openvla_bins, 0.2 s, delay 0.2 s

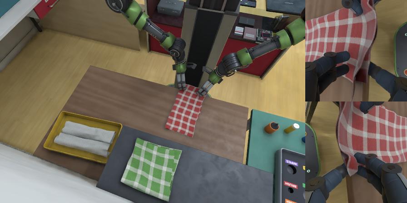R 173 -83 1045, 14 94 32, -28 35 -90, 0, tips 0 -10 147, 12 5 148, -12 6 148. L 267 -52 1025, -57 69 44, 29 -33 90, 16, tips 0 15 143, 12 -18 145, -12 -18 145. Base. Camera 902, -2 -48 -88

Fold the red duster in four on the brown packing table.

128 128 128 128 128 128 0 128 128 128 128 128 128 128 128 128 128 128 128 127 128 127 20 128 125 128 128 130 128 128 130 128 128 128 128
